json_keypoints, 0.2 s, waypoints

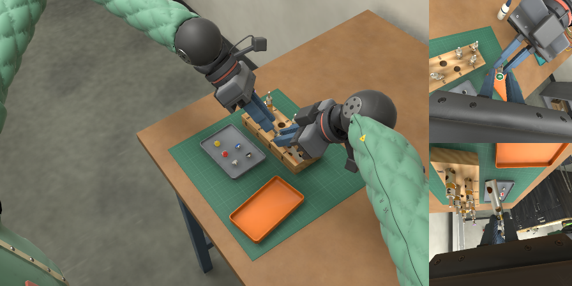R 684 61 147, -38 64 -67, -86 -52 0, 13. L 666 91 178, 35 -57 -74, -55 -77 33, 22. Camera 365 -438 869, 21 60 -77, 89 -45 -11
{"right": {"points": [730.2, -15.2, 227.0, 698.3, 69.8, 146.8, 669.9, 52.6, 146.7]}, "left": {"points": [624.3, 159.5, 267.3, 654.9, 74.9, 185.2, 677.9, 106.9, 171.5]}}

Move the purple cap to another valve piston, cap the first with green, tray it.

{"right": {"points": [730.3, -15.3, 227.3, 692.8, 66.3, 147.0, 675.6, 55.9, 147.0]}, "left": {"points": [623.8, 159.9, 265.5, 663.9, 74.4, 188.5, 669.4, 108.4, 165.0]}}
